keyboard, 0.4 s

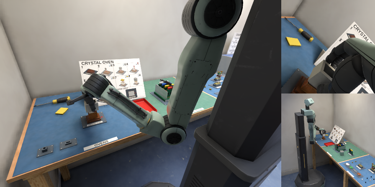R -240 375 579, -7 94 33, -51 -31 80, 46, tips 20 18 149, 31 84 150, 8 83 150, -13 52 67. Base. Camera 483, 3 46 89, 100 -6 0

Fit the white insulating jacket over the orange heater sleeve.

> f3 i1 l1 x15
